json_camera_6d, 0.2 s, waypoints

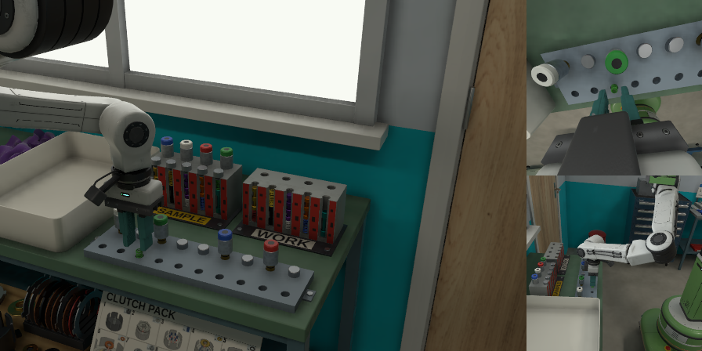R -234 120 1076, -2 90 43, 93 18 -32, 26. Base. Camera 1434, 2 -90 -44
{"arm": {"position": [-0.234, 0.120, 1.076], "rotation": [0.367, -0.397, 0.841, 0.930, 0.177, -0.322], "gripper": 0.026}, "base": [0.000, 0.000, 0.000]}

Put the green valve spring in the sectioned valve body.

{"arm": {"position": [-0.234, 0.122, 1.076], "rotation": [0.367, -0.399, 0.841, 0.930, 0.177, -0.321], "gripper": 0.026}, "base": [0.000, 0.000, 0.000]}
